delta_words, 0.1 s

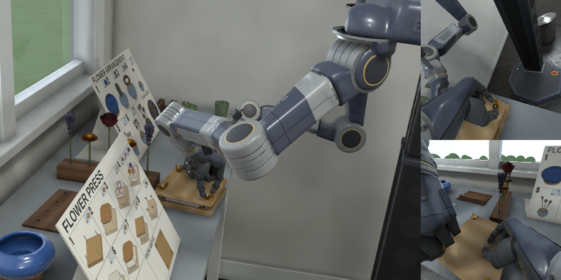R 23 675 1422, -8 82 -56, -99 -1 12, 5, tips 20 32 122, 17 60 122, 6 44 72, -10 41 64, -21 40 58. L 53 661 1311, 0 100 0, -79 0 -61, 7, tips 15 -31 125, 15 -62 125, 6 -44 74, -10 -40 66, -21 -39 60. Base. Camera 730, 3 37 93, 100 -9 0

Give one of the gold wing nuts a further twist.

R right 3 down 13 near 1 tipaway 1 tipright 1 open 17t496490502i498512503m500500501r500500500l500500499 L left 1 down 3 away 1 tipaway 0 open 1t500500500i500499500m500500500r500499500l499500500 B500500500
